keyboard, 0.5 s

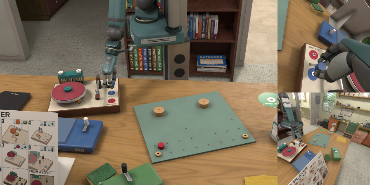R -181 824 1273, 0 100 0, -42 0 -91, 18, tips 16 31 125, 24 64 125, 7 65 125. Base. Camera 924, -4 57 82, 100 6 0

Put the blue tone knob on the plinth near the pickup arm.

> a3 f13 w2 e1 x15
